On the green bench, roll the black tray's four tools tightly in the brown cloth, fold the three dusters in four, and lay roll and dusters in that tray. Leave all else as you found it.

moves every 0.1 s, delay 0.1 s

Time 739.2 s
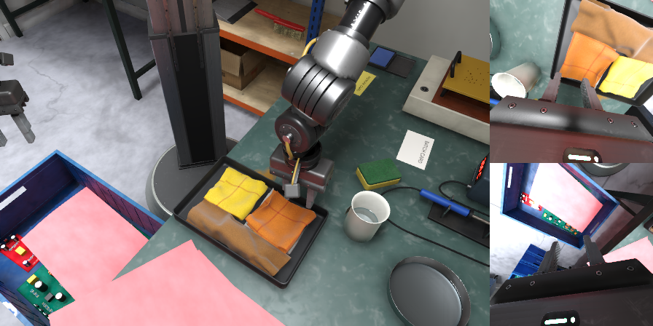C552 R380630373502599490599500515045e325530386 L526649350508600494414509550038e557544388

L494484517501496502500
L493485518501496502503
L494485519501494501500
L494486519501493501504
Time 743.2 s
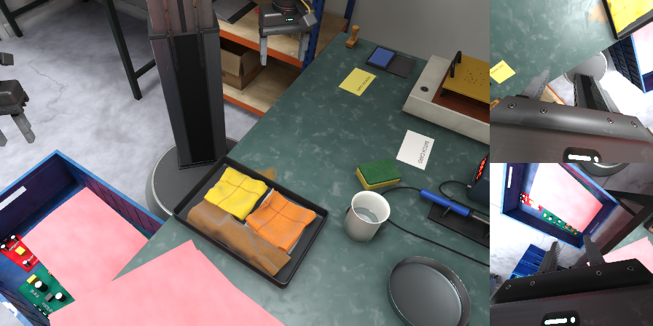C552 R380630373502599490599500515045e325529386 L521619425500600500401500483080e562528385

done
